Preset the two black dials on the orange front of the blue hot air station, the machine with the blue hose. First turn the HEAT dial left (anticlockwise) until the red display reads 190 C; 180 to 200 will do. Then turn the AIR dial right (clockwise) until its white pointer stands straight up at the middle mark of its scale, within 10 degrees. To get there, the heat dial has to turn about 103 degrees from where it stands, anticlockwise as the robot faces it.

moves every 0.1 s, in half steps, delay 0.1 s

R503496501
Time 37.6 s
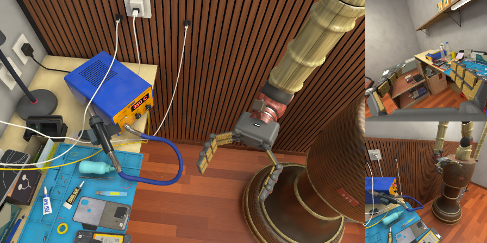C559 R528632289449507414417521552132e584524344

R502496499
R499496498503500501500
R496494497504500500500
R492492497506498499500
R487492496511498499500
R481492494515498499500
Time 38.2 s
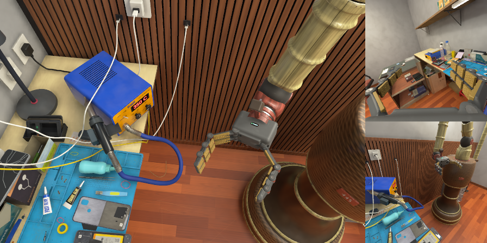C559 R526631288449511414417520552132e585523343

R478490493519498497500
R478490491521498494500e528468477
R477496489523498493500
R480502488526498489500
R486512487527500486500
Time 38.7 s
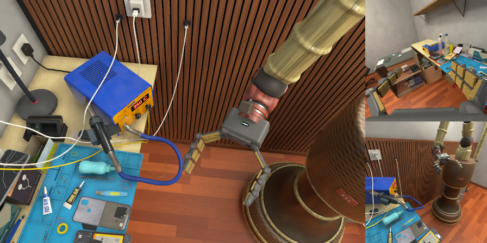C559 R519631286452528417416514553132e591515338

R490520489529502483500
R497530490532502479500
R497532495534506478500
R498536501536510477500
R496532509537514481500
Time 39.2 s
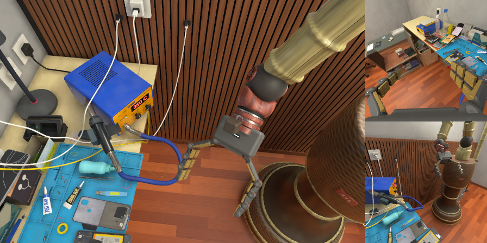C559 R517639284458558430420513559132e596507330

R491526518539516485500
R488518529541520488500
R481510546543526492500
R479506565543532496500
R477502583541538502500
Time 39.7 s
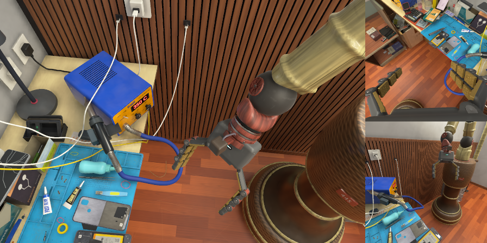C559 R513645292456583464434498575132e601501322

R477498606541542506500
R481496626541544510500
R487490641539544516500e528532502
R490482653539546520500
R486470662540548529500
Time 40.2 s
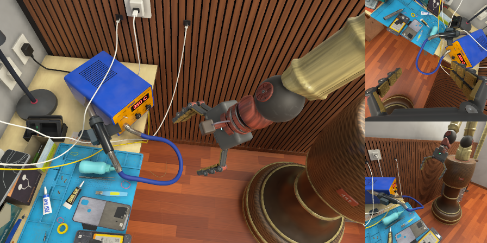C559 R507645322446583511466466588132e609504320

R492464652534544532500
R497452636532538536500
R498442620529532539500
R500436601526526543500
R499432581523520545500
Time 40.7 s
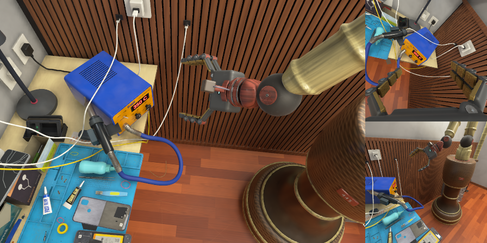C559 R504633359435554553513439578132e613512324

R499432564519514546500
R499436543515510546500
R501448520509504545500
R503464496505496540500
R506486472500492536500
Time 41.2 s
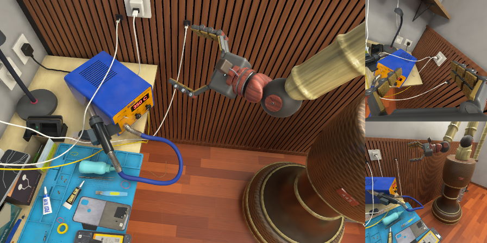C559 R502617370425518564544443569132e616519326

R508508453493488530500
R509530437489486523500
R510542432488484515500
R513546433487484509500
R516542443488486506500
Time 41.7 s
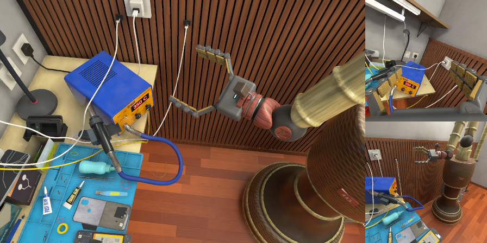C559 R504623356416506554547459578132e615527323

R514536453488490504500
R511528465492492502500
R509518478496494500500
R508508489
hold
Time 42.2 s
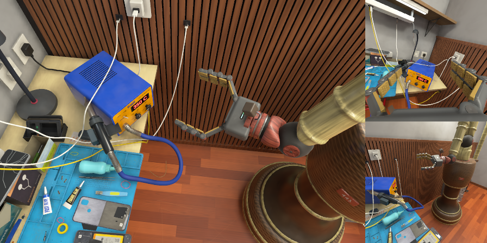C559 R506631346412508547542466584132e614532319

hold
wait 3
R504494500
R504492500
hold
Re412460491
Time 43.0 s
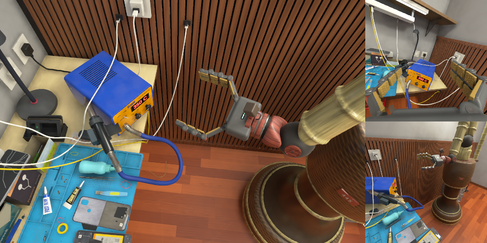C559 R507630346412508547542466584132e614531319

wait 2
R515494490500500500460
R523498484500500500460
R511530490500500500460
R489570505
R473592518500500500460
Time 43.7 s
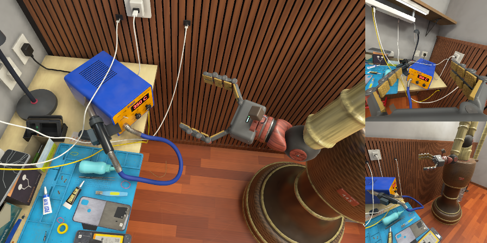C559 R509633344412508547542466584130e614532318

R466592526498500501460
R465584529499498503460
R465582529500498500460
R461578529500500500460
R455576530500500500460
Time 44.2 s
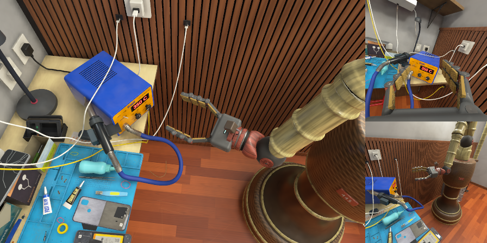C559 R500657350412508547542467585089e598554321

R451576532500500500460
R449570533500498500464
R451562532
R455550530
R464534523499500498500
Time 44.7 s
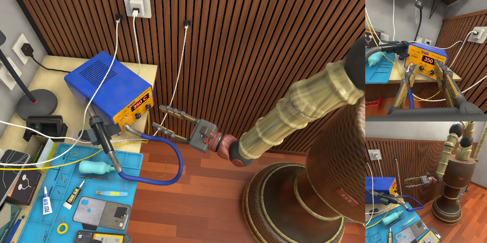C559 R486677358412507546542467584043e586575326

R474520515
R486506507
hold
hold
hold
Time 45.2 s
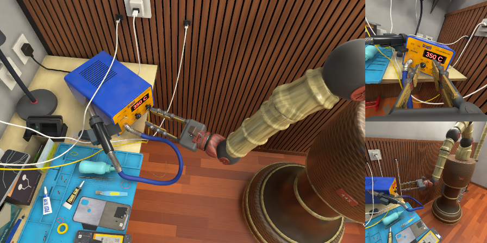C559 R480683362412508546542466585035e583582328

R487508505
R470520506
R463522510503500501500
R466514513
R475504513
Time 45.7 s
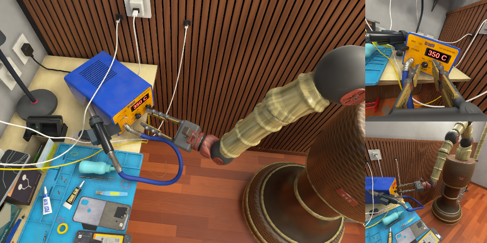C559 R474687363412507547542466584035e580587329

R480498510500498500495
R488496506
R491496505
hold
hold
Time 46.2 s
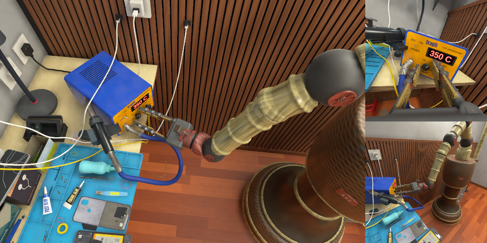C559 R468688365411507546541466584035e578590331

R503496501500500500479
hold
hold
hold
hold
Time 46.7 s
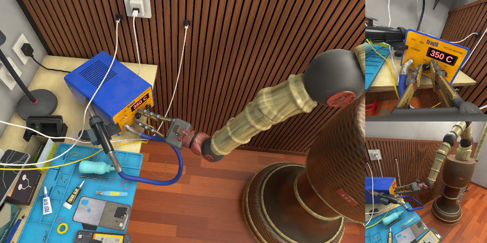C559 R468689365411507546541465585022e578590331

hold
R504494503500502500500
R504494503506502495500
R503494501514502488500
R503494501522502482500
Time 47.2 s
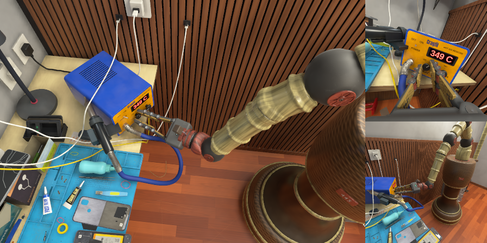C559 R468689365411508546540464584021e578590331

R503492501528502479500
R503492501528502477500
R503492501528502477500
R503492501531502477500
R503492501531502477500
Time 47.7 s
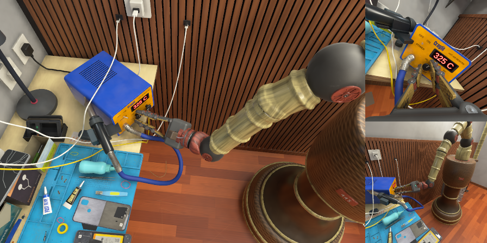C559 R468688365414515549530438573021e577585329

R503492501529502478500
R503494501529502478500
R502494499529500478500
R502494499530500480500
R502494499530502480500
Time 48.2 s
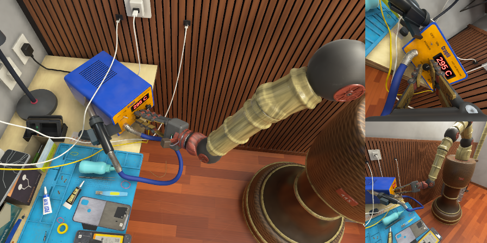C559 R468688365418520553514416553021e575581327

R502494499531502477500
R502494499531500477500
R502494499530500480500
R502494499530500480500
R502494499529500478500
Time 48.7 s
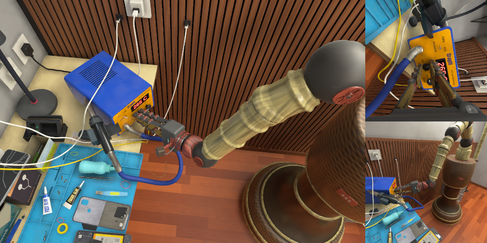C559 R468688365423523559494404528021e572580325

R502494499529500478500
R502494499529500478500
R501494497531500477500
R501496497529500478500
R501496497530498480500
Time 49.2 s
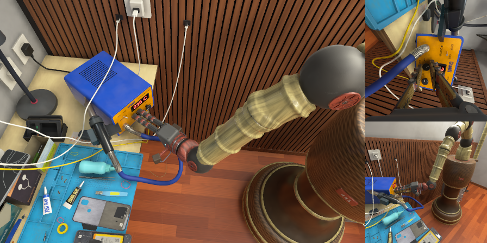C559 R467688365428523566472404503021e569580322

R501496497529498478500
R501496497529498478500
R501496497529498478500
R501496497525498483500
R502496499517498489500
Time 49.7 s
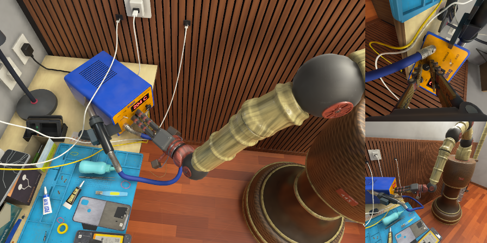C559 R467688364433520571452415479021e566583319

R502496499509498495500
hold
hold
R502496499501498502513
hold
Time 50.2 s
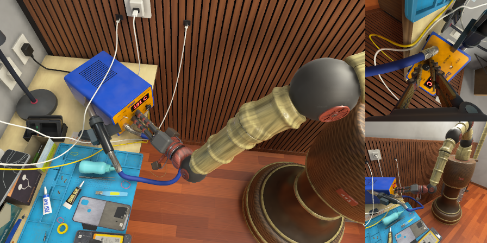C559 R467688364434519573447420472021e565584318

hold
hold
hold
hold
R504494498
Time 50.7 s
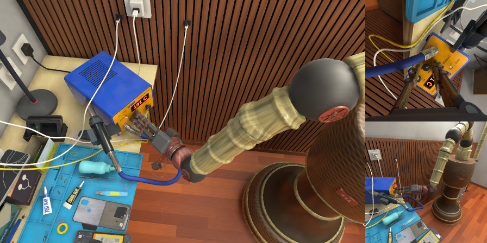C559 R467688364433518572447420472034e565584318

R512492489
R521490480501500502500
R532490479500496509500
R535490485501492515500
R535496502500490522500
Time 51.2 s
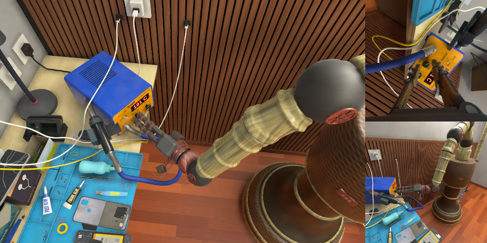C559 R472687361431515571451418471034e567583316

R528498519500488527500
R526504534502490526500
R526504543502492521500
R526504538500494513500
R520500530
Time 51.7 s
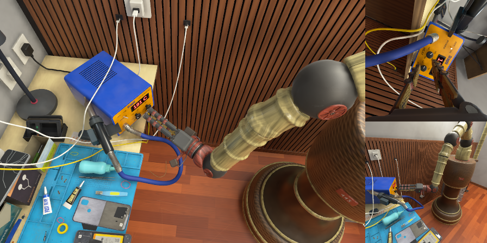C559 R479688368424501565471410467034e570589323

R513498516
R505498504
hold
hold
R492494511
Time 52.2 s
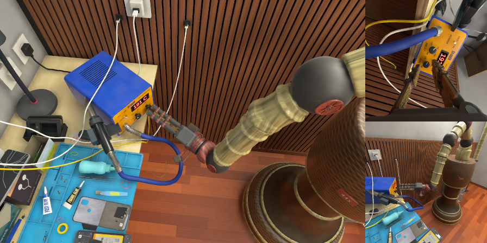C559 R480689371423500564473410467034e570591326

R483494520
R480494522
R484496517499500498495
R489496510
R494494505
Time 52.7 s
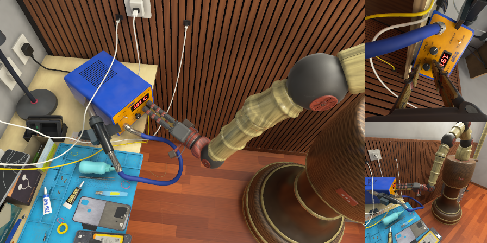C559 R476689375424500564472410467034e569592329

hold
hold
R503496501501500502483
hold
R503496501500500500500
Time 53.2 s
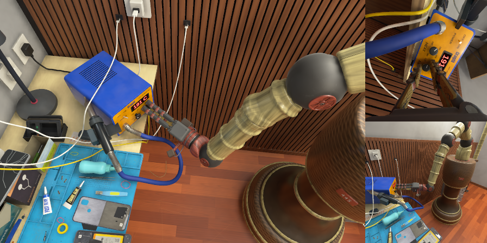C559 R475689375423500564472410467023e569592329

hold
hold
hold
R502496499498500501500
R502496499486500512500
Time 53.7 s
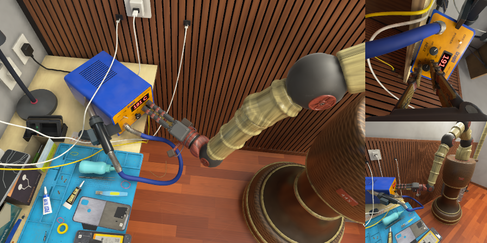C559 R475689375423500564472410467022e569592329

R502496499472500523500
R502496499457500535500
R503496501448500544500
R503494501445500546500
R503494501445500546500
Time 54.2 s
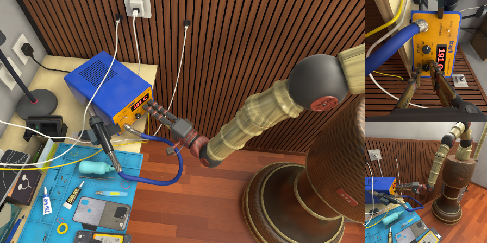C559 R475689375423500564500400500022e570593329

R502494499445500546500
R502494499445500546500
R502494499445500546500
R503494501443498547500
R503494501443498547500
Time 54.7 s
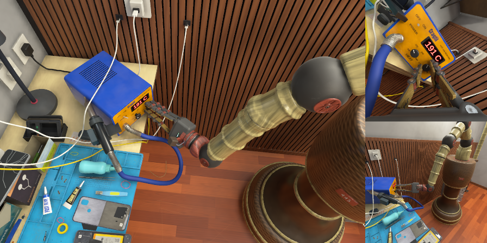C559 R475689375424500564540421547022e572594329

R503494501447500545500
R503494501456500538500
R503494501469500527500
R504494500483500515500
hold
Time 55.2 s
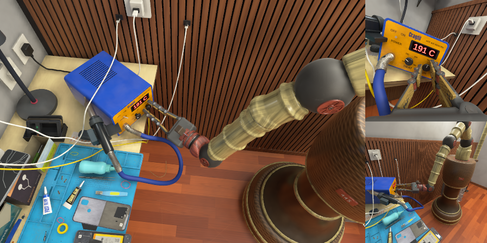C559 R475689375423500564559462571022e575595329

hold
R504494500500500500512
hold
hold
hold
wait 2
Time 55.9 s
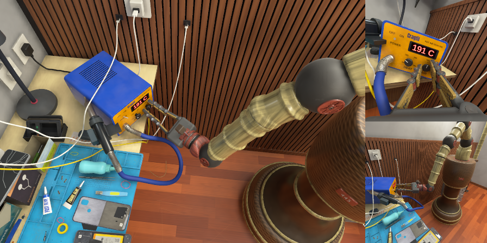C559 R475688375423500564560464571026e575594329

hold
hold
R504496498
R513494491
R524494481500500500540
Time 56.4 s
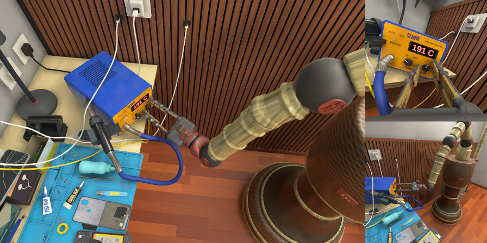C559 R475689375423500564560463571034e575594329

R540488468500500500540
R552482458500500500540
R557474453500500500540
R553468455501500502540
R549460459501500502540
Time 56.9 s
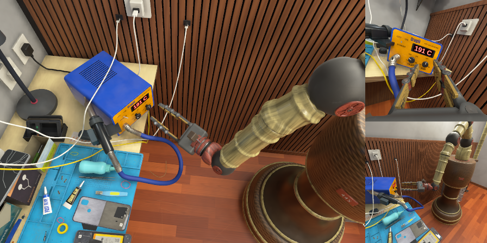C559 R486686367423501564559463572046e578588323

R545456461500500500540
R535458471500502500540
R524468481501502502540
R512482492501500502540
R504490498501500502540
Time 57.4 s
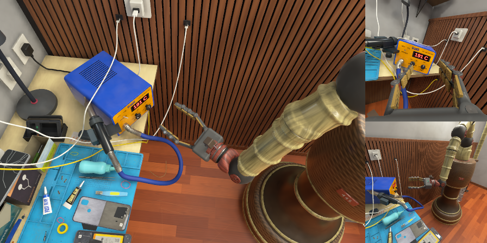C559 R496677358423501564559463571080e583577317

R503496501500500500540
R502496499500500500536
hold
hold
hold
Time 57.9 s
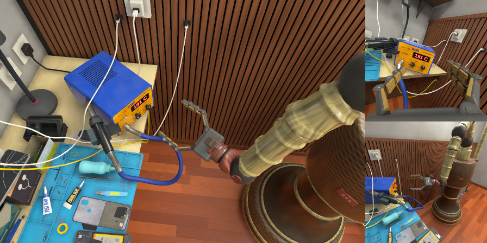C559 R496676358423500564559463571121e584577317

hold
hold
hold
hold
hold
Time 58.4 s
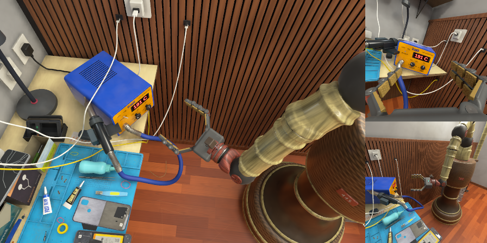C559 R496676358423500564559463571132e584577317

hold
hold
hold
hold
hold
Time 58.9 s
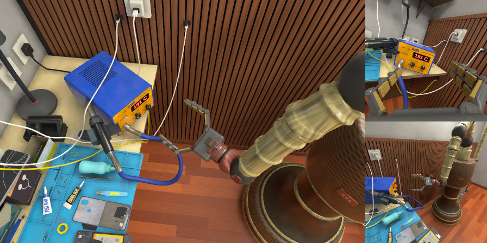C559 R496676358423500564559463571132e584577317

hold
hold
hold
hold
hold
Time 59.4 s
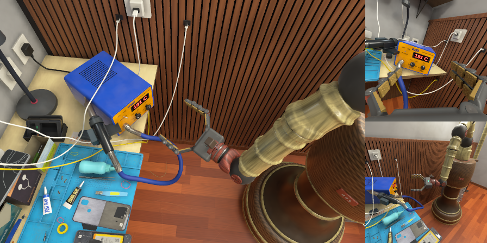C559 R496676358423500564559463571132e584577317

done
